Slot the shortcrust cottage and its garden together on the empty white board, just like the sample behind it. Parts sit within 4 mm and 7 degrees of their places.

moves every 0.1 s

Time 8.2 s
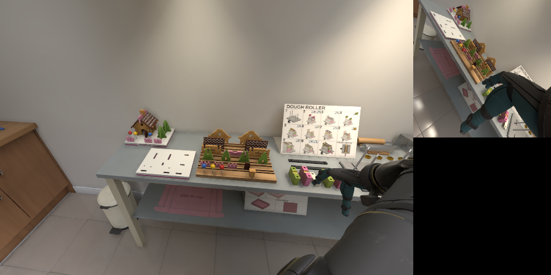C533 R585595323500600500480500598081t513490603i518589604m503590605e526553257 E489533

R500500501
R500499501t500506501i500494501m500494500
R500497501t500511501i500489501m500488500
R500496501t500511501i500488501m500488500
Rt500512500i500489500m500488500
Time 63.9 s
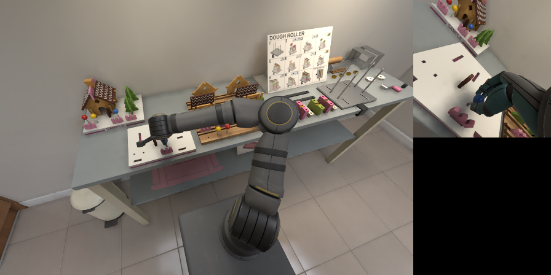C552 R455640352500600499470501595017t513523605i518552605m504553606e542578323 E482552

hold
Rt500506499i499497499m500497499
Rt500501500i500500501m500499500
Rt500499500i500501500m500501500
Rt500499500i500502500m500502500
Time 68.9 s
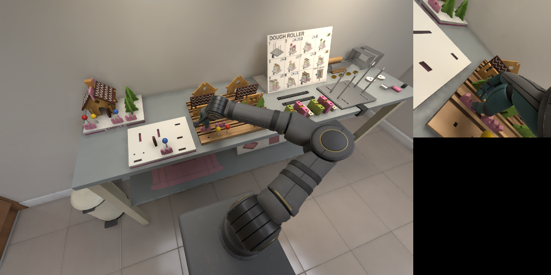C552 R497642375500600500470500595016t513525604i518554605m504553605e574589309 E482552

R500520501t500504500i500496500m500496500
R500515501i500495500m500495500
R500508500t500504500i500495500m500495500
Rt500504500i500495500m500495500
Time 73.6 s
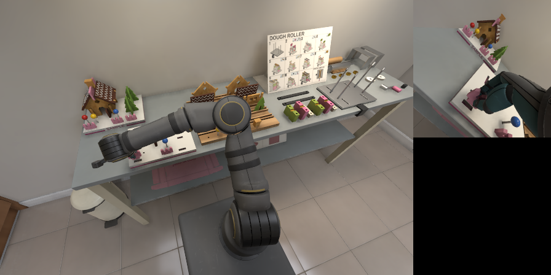C552 R428641335500600500470500595003t512531604i517546605m503547605e514577323 E482552

R501500500502500501500
R501500500502499501500
R501500500502499501500
R501501500502500500500
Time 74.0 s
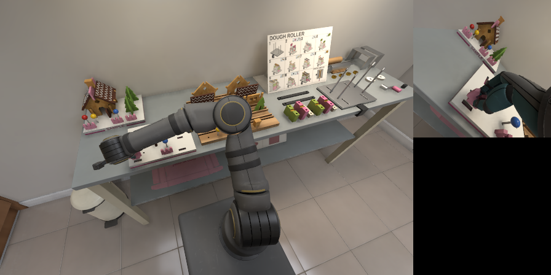C552 R428641335499600503469497595003t512531604i517546605m503547605e514576323 E482552

R501501500502500500500
R501500500502500500500
R501500501502500500500
R501500501503500500500
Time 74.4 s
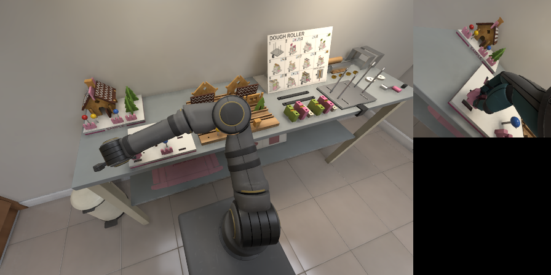C552 R428641335500600505469495595003t512531604i517546605m503547605e514576322 E482552

Rt502513496i500492497m501495497
R501500500502500501500
R501501500502500501500
R501503500
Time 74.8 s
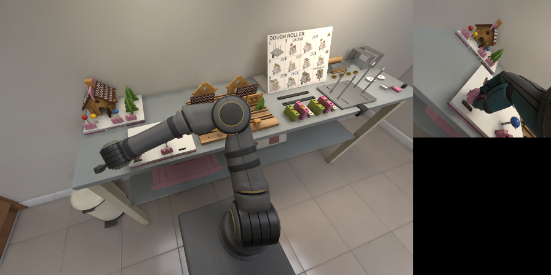C552 R428642335499600508469492595003t513531604i518546605m504547605e513575322 E482552

R501505500
R501506501
R501506501
R501506500
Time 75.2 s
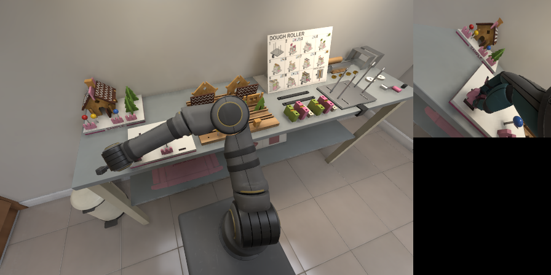C552 R428644335499600509469492595003t513531604i518546605m504547605e513576322 E482552

R501506500
R501506500
R500505501
R500507501
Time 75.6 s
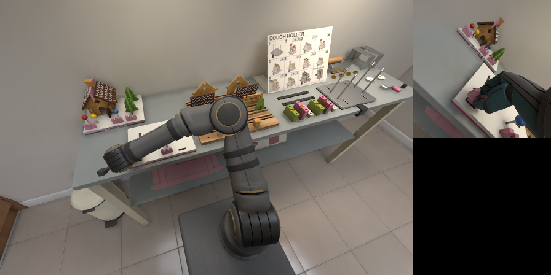C552 R428646335499600509469491595003t513531604i518546605m504546604e512576322 E482552

R500499501
hold
hold
hold
hold
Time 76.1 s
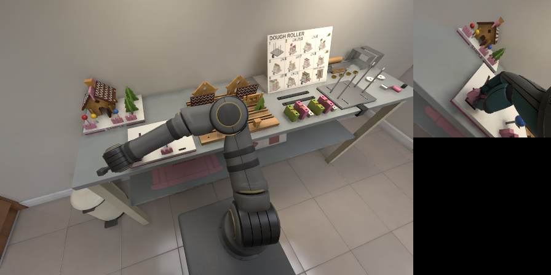C552 R428645335499600509469492595003t513530605i518546605m504546604e512576322 E482552

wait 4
Rt502514495m500496499
hold
hold
hold
R501499500501499499500
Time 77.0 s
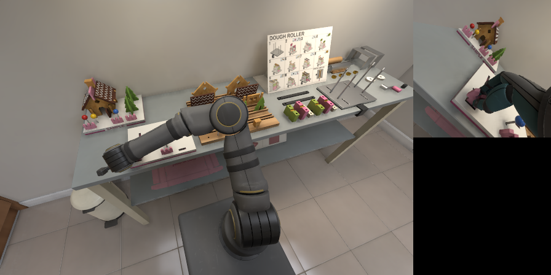C552 R428645335499600509469491595003t513530604i518546605m504547605e512576322 E482552

R501498500
R500498500502499499500
R500500501
R500503501501500499500
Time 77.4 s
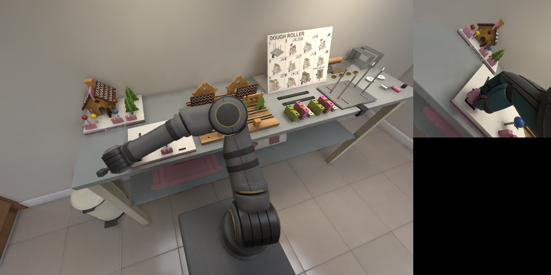C552 R428645335500599511468490594003t513530604i518546605m504547605e512576321 E482552

R501505501
R501506501
R500500501
R501499501
